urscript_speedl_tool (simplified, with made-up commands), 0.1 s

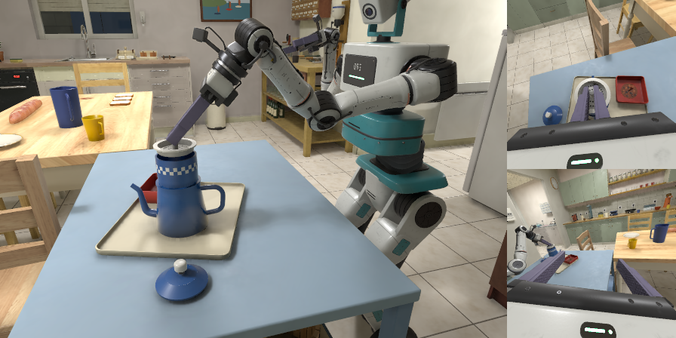R 130 52 1414, -81 19 -55, -48 31 82, 128. L -169 200 673, -66 75 -7, -11 0 99, 11. Camera 1254, 0 38 93, 100 0 0

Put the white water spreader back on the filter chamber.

right: speedl(in_tool([0.000, 0.000, 0.000, 0.00, 0.00, 0.00]), a=5)
right: rq_move(0)
left: speedl(in_tool([-0.039, -0.001, 0.043, 0.00, 0.00, 0.00]), a=5)
left: rq_move(252)
